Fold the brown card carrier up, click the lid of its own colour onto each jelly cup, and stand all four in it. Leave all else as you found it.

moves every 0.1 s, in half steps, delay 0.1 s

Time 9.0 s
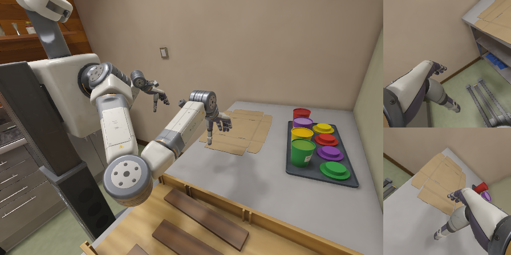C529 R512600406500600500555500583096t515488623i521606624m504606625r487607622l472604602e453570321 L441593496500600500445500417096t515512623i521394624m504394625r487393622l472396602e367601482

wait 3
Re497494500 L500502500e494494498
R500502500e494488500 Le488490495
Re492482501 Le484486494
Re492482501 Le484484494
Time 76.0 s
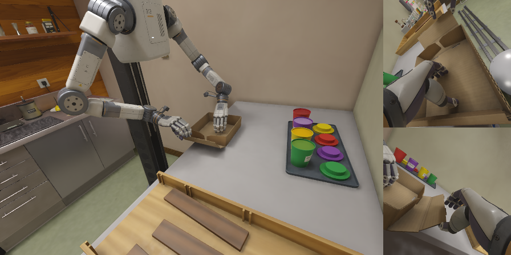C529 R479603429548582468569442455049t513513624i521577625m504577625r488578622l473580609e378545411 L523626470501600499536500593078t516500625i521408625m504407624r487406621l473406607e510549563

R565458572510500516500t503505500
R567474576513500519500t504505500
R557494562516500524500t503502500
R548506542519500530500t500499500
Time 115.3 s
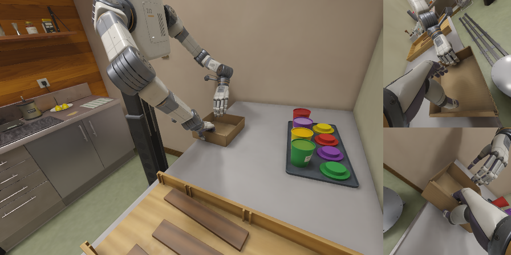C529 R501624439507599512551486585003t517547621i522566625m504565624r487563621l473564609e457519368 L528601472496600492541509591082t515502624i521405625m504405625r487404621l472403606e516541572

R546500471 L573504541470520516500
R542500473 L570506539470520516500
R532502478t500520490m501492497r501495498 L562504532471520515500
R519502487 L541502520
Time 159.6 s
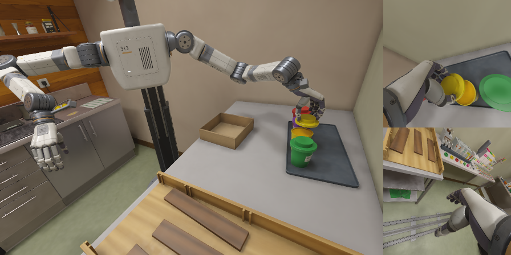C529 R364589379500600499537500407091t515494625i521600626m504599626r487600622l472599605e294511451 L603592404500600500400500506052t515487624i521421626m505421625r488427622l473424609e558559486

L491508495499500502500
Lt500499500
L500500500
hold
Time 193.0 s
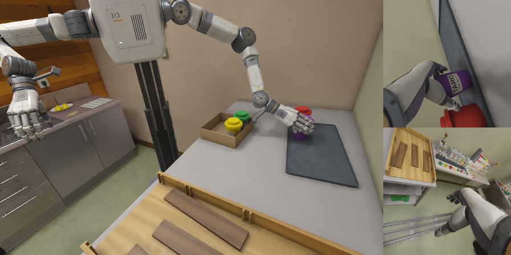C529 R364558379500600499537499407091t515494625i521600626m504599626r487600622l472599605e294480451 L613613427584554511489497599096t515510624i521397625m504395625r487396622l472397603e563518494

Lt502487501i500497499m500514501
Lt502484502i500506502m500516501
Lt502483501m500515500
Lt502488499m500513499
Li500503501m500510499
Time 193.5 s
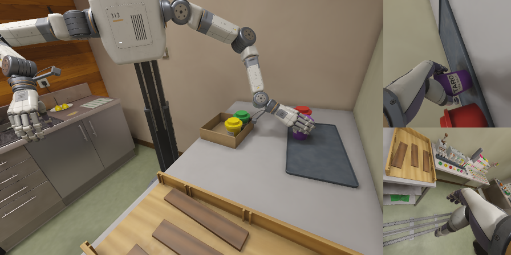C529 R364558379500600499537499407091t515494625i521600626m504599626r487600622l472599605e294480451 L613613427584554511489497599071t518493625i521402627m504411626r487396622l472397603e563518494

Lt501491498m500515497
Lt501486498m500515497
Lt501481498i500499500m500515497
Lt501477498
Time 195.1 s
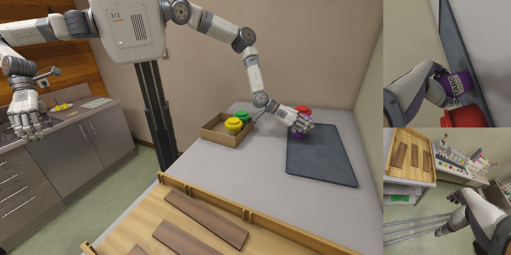C529 R364558379500600499537499407091t515494625i521600626m504599626r487600622l472599605e294480451 L613613427584554511489497599065t520498624i521417627m505419625r487396622l472397603e563518494

hold
Lt499485501i500503499m498501500
Lt499484501m497501500
Li500504499m496502499
Li500507499m497506498
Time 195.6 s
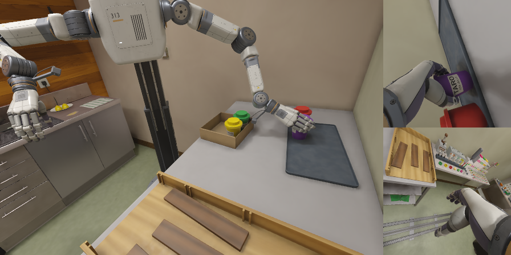C529 R364558379500600499537499407091t515494625i521600626m504599626r487600622l472599605e294480451 L613613427584554511489497599064t519495625i521416626m502416626r487396622l472397603e563518494

Lm499510498
Lm502513497
hold
hold
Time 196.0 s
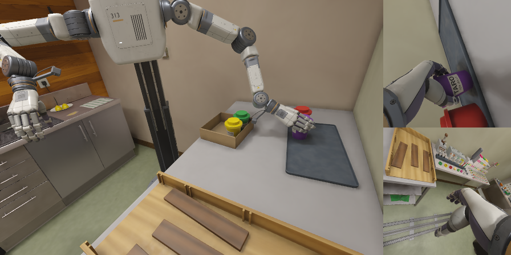C529 R364558379500600499537500407091t515494625i521600626m504599626r487600622l472599605e294480451 L613613427584554511489497599064t519496625i521417626m503418625r487396622l472397603e563518494

hold
L499482502
L499460502
L496426505
L490404505
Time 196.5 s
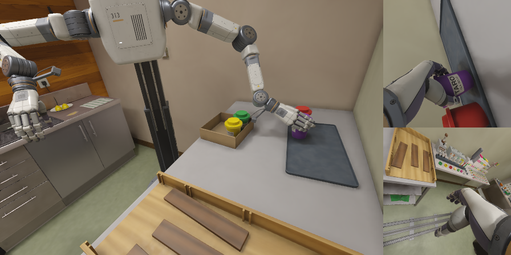C529 R364558379500600499537500407091t515494625i521600626m504599626r487600622l472599605e294480451 L613609427584554511489497599063t521497625i521418626m503418625r487396622l472397603e566512495

L482386508
L473386513
L452404525500502500500
L429432539
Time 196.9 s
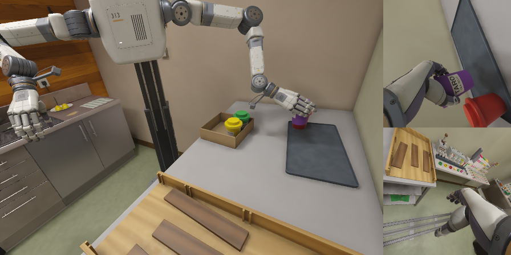C529 R364558379500600499537499407091t515494625i521600626m504599626r487600622l472599605e294480451 L609588429584554510490497599063t521497625i521418626m503419625r487396622l472397603e573488494

L409464551500502500500
L398484557501502498500
L394496559501504498500
L395500560
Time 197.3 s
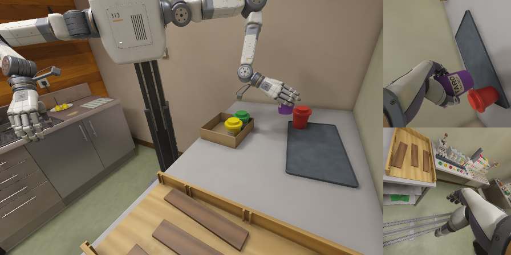C529 R364558379500600499537500407091t515494625i521600626m504599626r487600622l472599605e294480451 L592582438584554508492497600063t521497625i521418626m503419625r487396622l472397603e573481492

L397500559500502500500
L396500556500502500500
L395500557500504500500
L395500557
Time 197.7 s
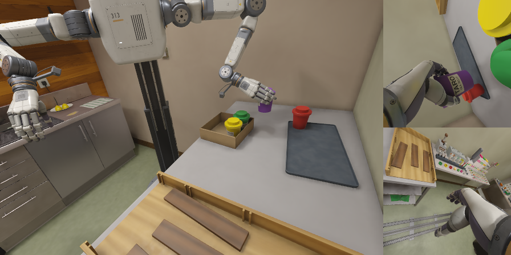C529 R364558379500600499537500407091t515494625i521600626m504599626r487600622l472599605e294480451 L572582450584554507494497600063t521497625i521418626m503419625r487396622l472397603e572488495

L394498559500502500500
L395498557500502500500
L395500557
L396502556501504498500
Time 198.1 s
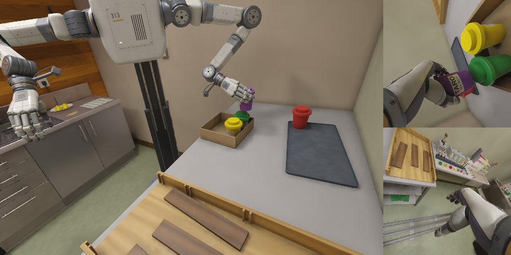C529 R364558379500600499537499407091t515494625i521600626m504599626r487600622l472599605e294480451 L552582461584554505496498600063t521497625i521418626m503419625r487396622l472397603e569500503

L400512554
L409528551
L436556537500502500500e452576535
L465572520
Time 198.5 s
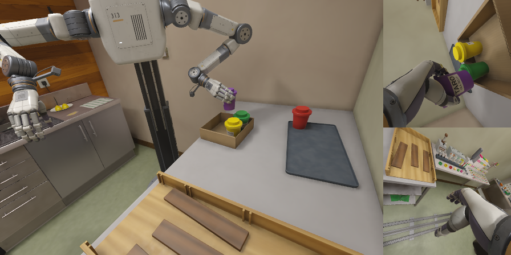C529 R364558379500600499537499407091t515494625i521600626m504599626r487600622l472599605e294480451 L534585471584553504497497600063t521497625i521418626m503419624r487396622l472397603e560516513

L489558504
L497530500
hold
hold
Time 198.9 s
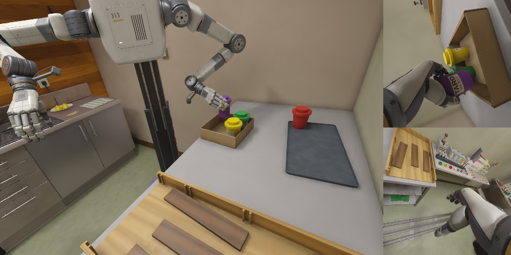C529 R364558379500600499537500407091t515494625i521600626m504599626r487600622l472599605e294480451 L531595472585553503498497600063t521497625i521418626m503419624r487396622l472397603e556521514

hold
hold
hold
L503528500
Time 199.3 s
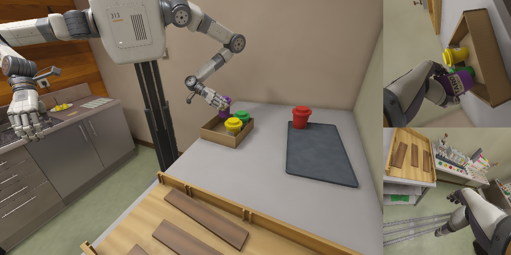C529 R364558379500600499537499407091t515494625i521600626m504599626r487600622l472599605e294480451 L531595473584553503498497600063t521497625i521418626m503419624r487396622l472397603e556521514

L504558501
L506576502
L506572502
L506554502
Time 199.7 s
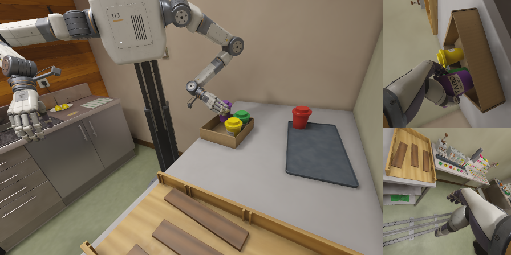C529 R364558379500600499537500407091t515494625i521600626m504599626r487600622l472599605e294480451 L532607473585553503498497600063t521497625i521418626m503419624r487396622l472397603e552527515

L504534501
L503520500
L503516500
hold
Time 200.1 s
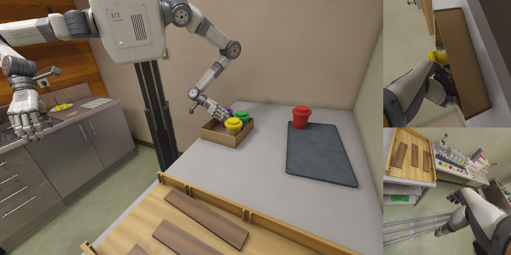C529 R364558379500600499537499407091t515494625i521600626m504599626r487600622l472599605e294480451 L533612473585553503498497600063t521497625i521418626m503419624r487396622l472397603e550529515

L500504500
Lm501501501
Lm502502502
Lm503505502
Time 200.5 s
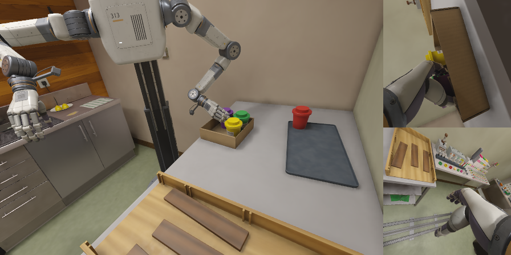C529 R364558379500600499537499407091t515494625i521600626m504599626r487600622l472599605e294480451 L533613473584553503498497600064t519496625i521417626m503417625r487396622l472397603e550529515

Lt500494500i500504500m501504500
Lt501501500i500501500m499502498
Lt501503500i500499500m498499498r500498500l500499499
Lt500505500i500496500m498497499
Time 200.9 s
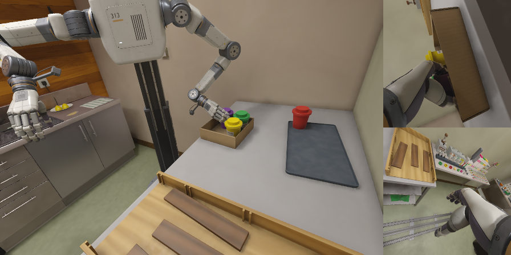C529 R364558379500600499537500407091t515494625i521600626m504599626r487600622l472599605e294480451 L533613473584553503498497600066t519497625i522417626m504416626r487396622l472397603e550529515

Lt499510500i499485500m499486500
Lt497510499i499485499m500481499r500499500l500500501
Lt497504499i499489499m501487499l500501501
Lt496504499m501496500l500500501
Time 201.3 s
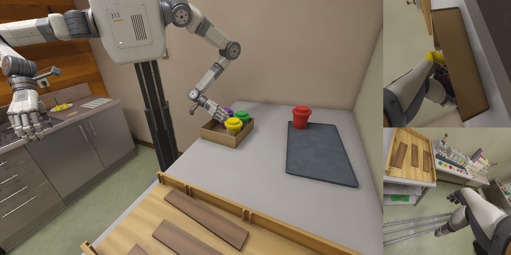C529 R364558379500600499537500407091t515494625i521600626m504599626r487600622l472599605e294480451 L533613473584554503498497600089t519504625i521402625m503400625r487393622l472396602e550529515

Lt496504499i500499500
Lt495504499r500503500l499500500
Lm500501500r500506500l500502501
Lt496505498l500502501
hold
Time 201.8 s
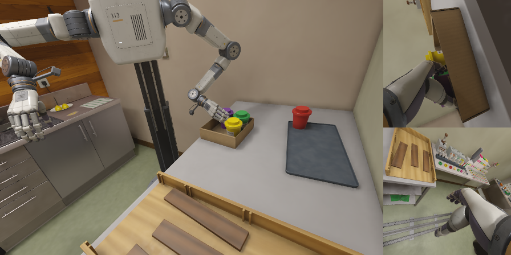C529 R364558379500600499537500407091t515494625i521600626m504599626r487600622l472599605e294480451 L533613473584554503498497600091t516505625i521399625m504399625r487398622l472400604e550529515

L500496503t497509497i500497500m500497500r500497500l499496498
L492472501t497509497
L483444501t497509497m500497500
L479422500t499505498e524470497
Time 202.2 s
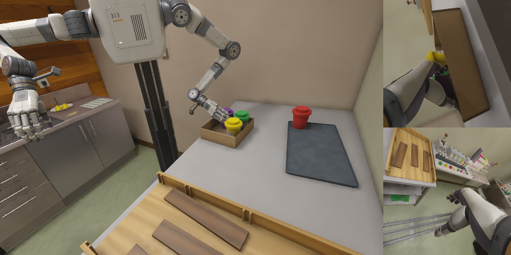C529 R364558379500600499537500407091t515494625i521600626m504599626r487600622l472599605e294480451 L532610473584554503498497600096t513512622i521396625m504397625r487396622l472397603e551528516

L489414498500502500500t502498501
L514414493500506500500t503496502
L546422490500510500500
L581448486500512500500
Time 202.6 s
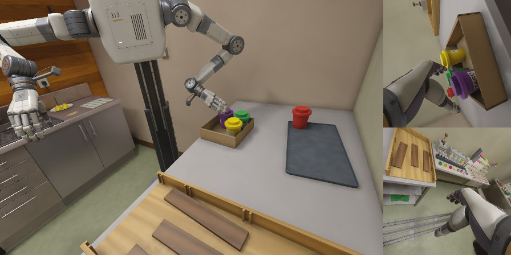C529 R364558379500600499537499407091t515494625i521600626m504599626r487600622l472599605e294480451 L532594472584554501501497600096t515512623i521396625m504396625r487396622l472397603e559517513

L604478481500514500500
L617496477500514500500
L620502477500516500500
L620500477500516500500
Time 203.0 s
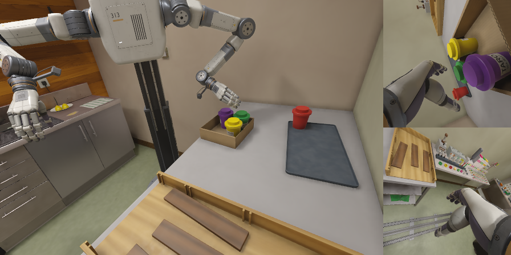C529 R364558379500600499537500407091t515494625i521600626m504599626r487600622l472599605e294480451 L551589468584554493510497599096t515511623i521396625m504396625r487396622l472397603e569498503

L617500477500516500500
L617500477500514500500
L619500478500514500500
L619500478500514500500
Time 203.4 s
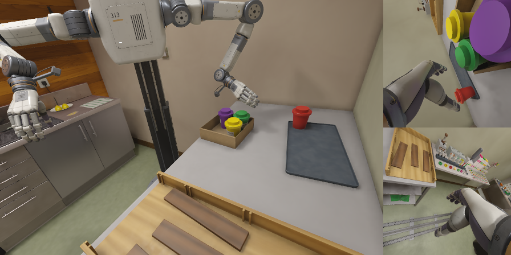C529 R364558379500600499537499407091t515494625i521600626m504599626r487600622l472599605e294480451 L574590463583554485520497598096t515511623i521396625m504396625r487396622l472397603e573484496

L619500478500516500500
L617500477500516500500
L617500477500514500500
L619500476500514500500
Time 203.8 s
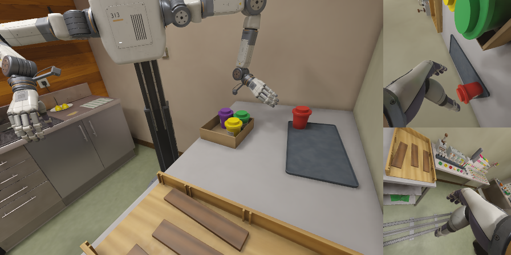C529 R364558379500600499537499407091t515494625i521600626m504599626r487600622l472599605e294480451 L597590458581554476530497595096t515511623i521396625m504396625r487396622l472397603e573479492

L615504477500514500500
L591524483500512500500
L563544491500510500500
L531542498
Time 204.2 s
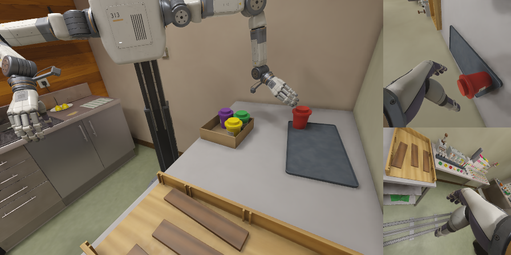C529 R364558379500600499537499407091t515494625i521600626m504599626r487600622l472599605e294480451 L617592454578554469538497592096t515511623i521396625m504396625r487396622l472397603e573486496

L514522499
hold
hold
hold
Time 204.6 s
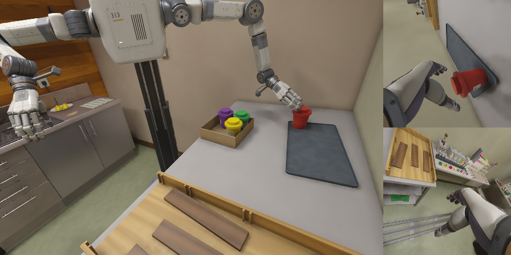C529 R364558379500600499537499407091t515494625i521600626m504599626r487600622l472599605e294480451 L620596454578554468540497592096t515511623i521396625m504396625r487396622l472397603e572489497

hold
hold
L507528498
L515554495
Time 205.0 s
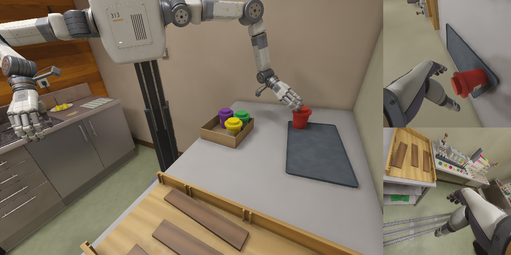C529 R364558379500600499537499407091t515494625i521600626m504599626r487600622l472599605e294480451 L620597453578554468540497592096t515511623i521396625m504396625r487396622l472397603e572491498

L521572491
L522566490
L521556491
L517542493
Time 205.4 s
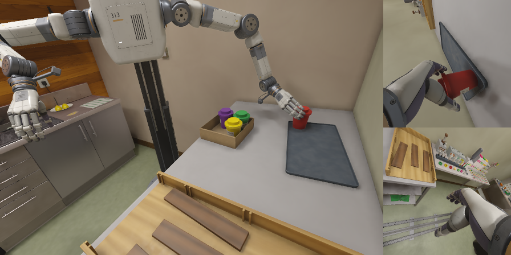C529 R364558379500600499537499407091t515494625i521600626m504599626r487600622l472599605e294480451 L624610452578554468540497592096t515511623i521396625m504396625r487396622l472397603e567507501

L510524495
hold
hold
hold
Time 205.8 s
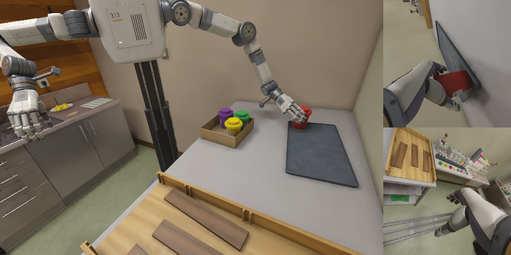C529 R364558379500600499537499407091t515494625i521600626m504599626r487600622l472599605e294480451 L625613451578554468540497592096t515511623i521396625m504396625r487396622l472397603e565512500

hold
Lt502491501i500499499m500507500
Lt503482502i501505501m500516501
Lt503482501i501510502m500515500
Lt502486500i500513503m500515500
Li500511501m500510499
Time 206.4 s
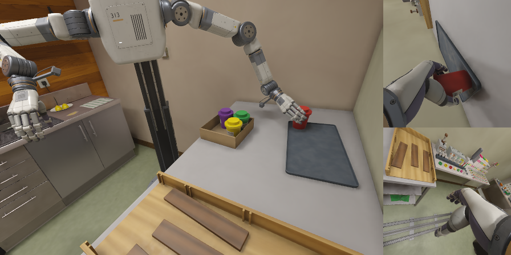C529 R364558379500600499537499407091t515494625i521600626m504599626r487600622l472599605e294480451 L625613451578554468540497592071t518493625i522404626m504411626r487396622l472397603e565512500

Lt501491499m500513499
Lt501487498i500504500m500514498
Lt501483497i500506499
Lt501479497i499508500
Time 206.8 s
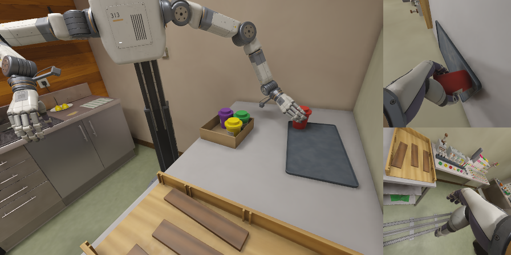C529 R364558379500600499537500407091t515494625i521600626m504599626r487600622l472599605e294480451 L625613451578554468540497592064t520492624i521412627m503413626r487396622l472397603e565511500

Lt500476496i499509499
Lt500473496i499513499
hold
hold
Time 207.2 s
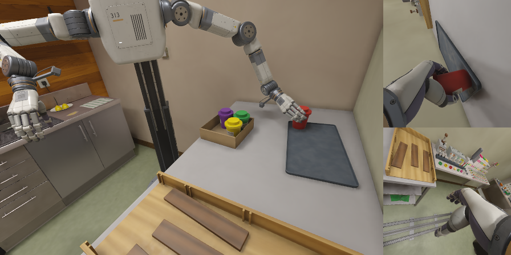C529 R364558379500600499537499407091t515494625i521600626m504599626r487600622l472599605e294480451 L625613451578554468540497592062t520490624i521413626m503413626r487396622l472397603e565511500

L502482501498500499500t496494501
L499458502t496491501
L496422499t495486501
L486398498500498500500t495479500
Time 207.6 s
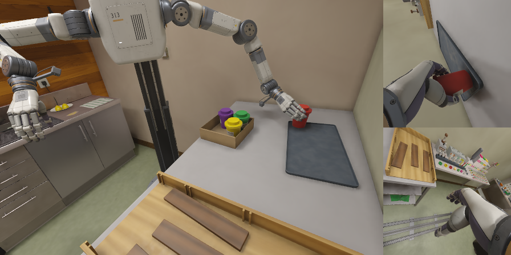C529 R364558379500600499537500407091t515494625i521600626m504599626r487600622l472599605e294480451 L625609451578554468540497592063t519496625i521418626m503418625r487396622l472397603e568503500

L477384499500496500500t496474499
L466386500500494500500t498475499
L440406499500492500500
L412434501500488500500
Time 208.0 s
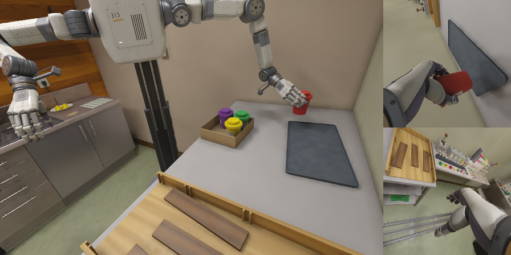C529 R364558379500600499537499407091t515494625i521600626m504599626r487600622l472599605e294480451 L621588451579554470537497593063t517494626i521417626m503416625r487396622l472397603e573478491

L388468504500486500500
L380486505500488500500
L378498503500488500500
L378500503500488500500
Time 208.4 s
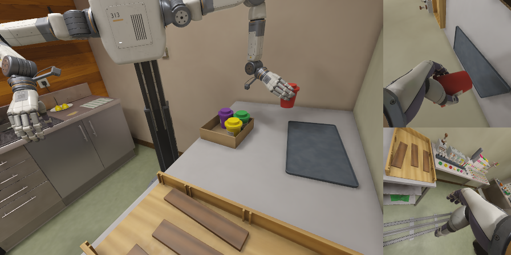C529 R364558379500600499537500407091t515494625i521600626m504599626r487600622l472599605e294480451 L600582452581554477529497596063t517494626i521417626m503416625r487396622l472397603e573472488

L377502502500488500500
L378500500500488500500
L378500500500488500500
L377498502500488500500
